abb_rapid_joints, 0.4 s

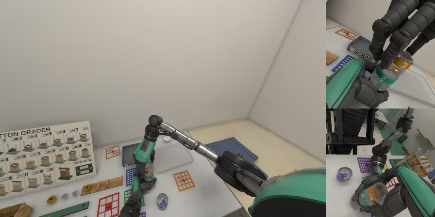R joints 43 28 -41 89 -96 102 99, 411 -94 136, 0 0 -100, -60 80 0, 57, tips 15 11 125, 24 82 126, 7 83 126, -9 40 66, -22 39 60. L joints 16 22 -66 96 -46 -33 151, 417 -115 45, 30 -86 -40, -94 -33 0, 26, tips 15 -24 123, 23 -62 124, 7 -68 124, -11 -43 55, -22 -42 51. Torso joints 333. Base. Camera 105 -36 617, 80 -35 -48, -39 -92 2
T_ROB_R: MoveAbsJ [43.3,28.1,-41.1,89.4,-96.0,102.2,98.5], vmax, fine, tool0;
T_ROB_R: g_MoveTo 56.6;
T_ROB_R: Set_thumb [14.8,10.9,124.6];
T_ROB_R: Set_index [24.1,82.4,125.6];
T_ROB_R: Set_middle [6.7,82.6,125.6];
T_ROB_R: Set_ring [-9.5,40.4,65.6];
T_ROB_R: Set_little [-21.6,39.2,60.0];
T_ROB_L: MoveAbsJ [16.3,21.9,-66.1,95.6,-46.3,-32.5,150.8], vmax, fine, tool0;
T_ROB_L: g_MoveTo 25.6;
T_ROB_L: Set_thumb [14.8,-24.2,123.4];
T_ROB_L: Set_index [23.5,-62.0,124.0];
T_ROB_L: Set_middle [6.6,-67.6,124.0];
T_ROB_L: Set_ring [-10.5,-43.3,55.3];
T_ROB_L: Set_little [-22.1,-42.2,51.0];
Set_torso [333.4];
Set_base [0.0,0.0,0.0];

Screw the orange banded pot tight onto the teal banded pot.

T_ROB_R: MoveAbsJ [63.2,27.2,-67.6,78.6,-82.9,107.7,69.4], vmax, fine, tool0;
T_ROB_R: g_MoveTo 53.8;
T_ROB_R: Set_thumb [14.8,12.9,124.6];
T_ROB_R: Set_index [24.1,79.4,125.6];
T_ROB_R: Set_middle [6.7,79.6,125.6];
T_ROB_R: Set_ring [-9.5,40.5,65.6];
T_ROB_R: Set_little [-21.4,39.2,60.1];
T_ROB_L: MoveAbsJ [16.1,21.7,-65.9,95.4,-46.7,-32.2,151.3], vmax, fine, tool0;
T_ROB_L: g_MoveTo 10.5;
T_ROB_L: Set_thumb [15.7,-54.2,113.3];
T_ROB_L: Set_index [21.9,-51.3,120.2];
T_ROB_L: Set_middle [5.0,-50.1,116.0];
T_ROB_L: Set_ring [-10.2,-42.6,55.6];
T_ROB_L: Set_little [-21.4,-41.4,51.8];
Set_torso [332.4];
Set_base [0.0,-0.1,0.0];
